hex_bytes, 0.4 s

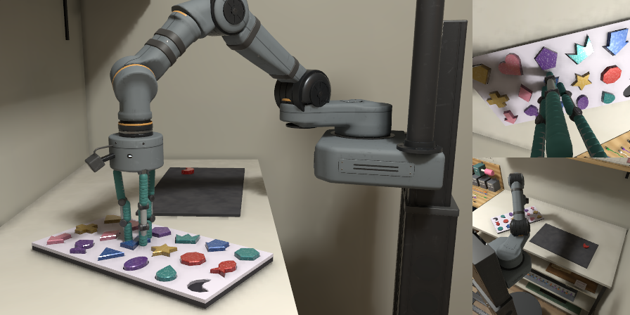R -187 346 914, 0 100 0, 100 0 -5, 29. Base. Camera 1197, 0 20 98, 100 0 0

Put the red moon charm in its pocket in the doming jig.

868805705800800800AED800800800
